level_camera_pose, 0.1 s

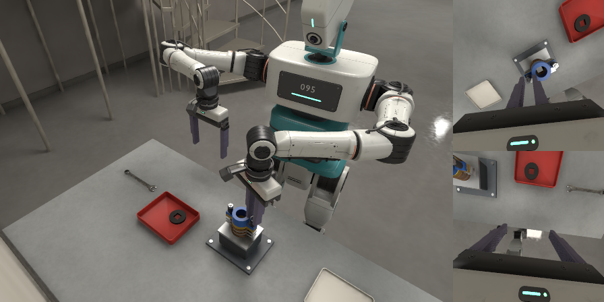R -56 634 800, 0 100 0, -78 0 62, 116. L 79 654 515, 0 100 1, -52 0 85, 21. Base. Camera 1671, 0 63 78, 100 -1 0
R486658450500600500422500562116 L520663379500600501448500585021 B500500500

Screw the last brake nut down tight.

L520663379500600501431500573027
